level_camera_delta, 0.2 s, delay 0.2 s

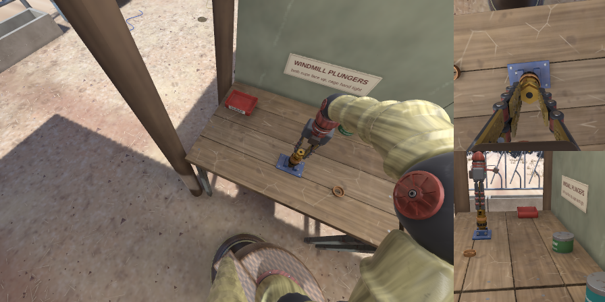R 327 674 355, 0 100 0, -88 0 48, 29. Base. Camera 1715, 0 88 47, 100 0 0

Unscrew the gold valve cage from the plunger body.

R500501501500501500514
